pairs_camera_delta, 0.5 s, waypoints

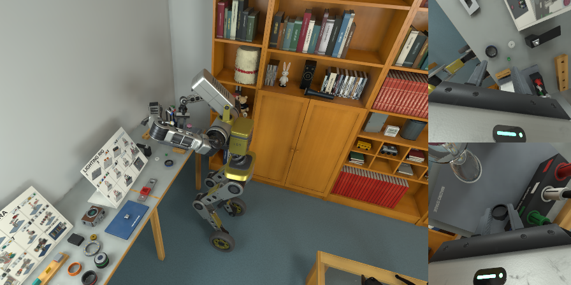R -262 -129 2028, -14 93 35, -90 2 -43, 34. L -356 -43 1621, -3 78 62, -50 -55 67, 53. Base. Camera 1227, 3 -78 -62

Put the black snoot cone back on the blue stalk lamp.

R: position x=+24 y=-54 z=+13 rotation rx=-7.1 ry=+12.0 rz=+7.6 grip=-34 | L: position x=+0 y=+0 z=+0 | base forward=+0 left=+0 turn_left=+0.0
